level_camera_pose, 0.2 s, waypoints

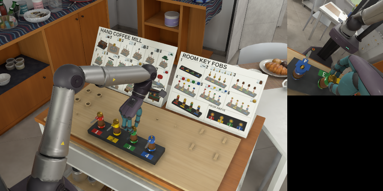R -56 837 863, 0 100 -1, -65 -1 -76, 19, tips 15 29 124, 24 63 125, 6 62 125, -10 43 56, -22 42 51. Base. Camera 1783, -1 61 79, 100 1 0
R486709466500600499435499424019t500500500i500500500m500500500r500500500l500500500 B500500500

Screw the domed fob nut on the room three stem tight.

R486709466500600500464500407024t500497500i500504500m500504500
